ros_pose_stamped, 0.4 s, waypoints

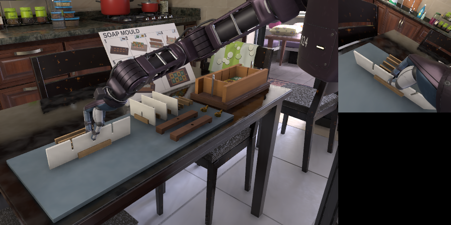R 585 -130 822, 19 24 -95, 80 -60 1, 2, tips 13 29 104, 17 42 105, 3 45 105, -11 41 102, -23 42 92. Base. Camera 349 471 1166, 4 -91 -42, -100 -4 -1
pose: {position: {x: 0.5850, y: -0.1304, z: 0.8217}, orientation: {x: -0.883, y: -0.443, z: -0.141, w: 0.067}}
gripper: {position: 0.0019}
thumb: {thumb_x: 0.0127, thumb_y: 0.0290, thumb_z: 0.1043}
index: {index_x: 0.0175, index_y: 0.0423, index_z: 0.1054}
middle: {middle_x: 0.0033, middle_y: 0.0447, middle_z: 0.1046}
ring: {ring_x: -0.0109, ring_y: 0.0411, ring_z: 0.1024}
little: {little_x: -0.0235, little_y: 0.0416, little_z: 0.0922}
base: {forward: 0.0000, left: 0.0000, turn_left: 0.000}

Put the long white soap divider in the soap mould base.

pose: {position: {x: 0.5805, y: -0.1358, z: 0.8554}, orientation: {x: -0.882, y: -0.445, z: -0.140, w: 0.068}}
gripper: {position: 0.0000}
thumb: {thumb_x: 0.0129, thumb_y: 0.0340, thumb_z: 0.1029}
index: {index_x: 0.0175, index_y: 0.0419, index_z: 0.1043}
middle: {middle_x: 0.0033, middle_y: 0.0448, middle_z: 0.1046}
ring: {ring_x: -0.0106, ring_y: 0.0399, ring_z: 0.1019}
little: {little_x: -0.0231, little_y: 0.0424, little_z: 0.0922}
base: {forward: 0.0000, left: 0.0001, turn_left: 0.000}
